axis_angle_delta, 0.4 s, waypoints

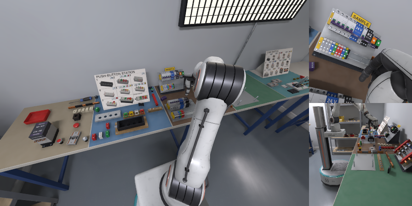R 629 -358 1005, 1 1 -100, 94 -35 1, 41, tips 21 23 177, 21 109 178, 9 62 105, -14 57 94, -31 56 84. Base. Head -19 45. Camera 18 129 1587, 67 -23 -71, -32 -95 0

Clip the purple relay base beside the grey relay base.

position: 4.9 8.3 0.0; rotation: -0.01 0.01 -1.00 27.9; gripper: 4.1; thumb: 0.1 -0.1 0.0; index: 0.0 0.1 0.0; middle: 0.0 0.0 0.0; ring: 0.0 0.0 0.0; little: 0.1 -0.1 0.1
base: 0.0 0.0 0.0
head: 0.1 0.0
